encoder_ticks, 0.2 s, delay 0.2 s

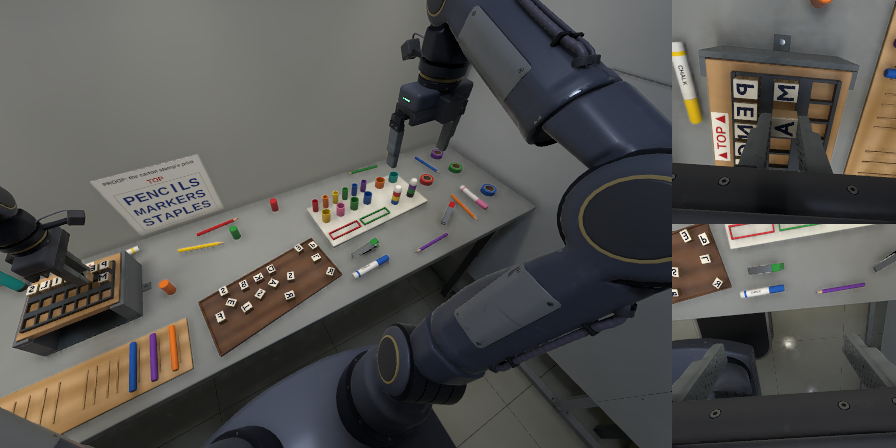R joints 27 -4 23 74 -19 107 -11, 336 -364 377, 0 0 -100, 0 -100 0, 110. L joints 10 36 1 65 -21 77 -94, 560 352 138, 0 0 -100, -100 -1 0, 23. Torso joints 438. Base. Camera 41 -36 648, 58 -30 -76, -46 -89 0
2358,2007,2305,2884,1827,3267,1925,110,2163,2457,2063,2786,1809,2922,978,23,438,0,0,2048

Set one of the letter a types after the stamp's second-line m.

2358,2007,2305,2884,1827,3267,1926,110,2168,2463,2062,2800,1808,2902,980,0,438,0,0,2048
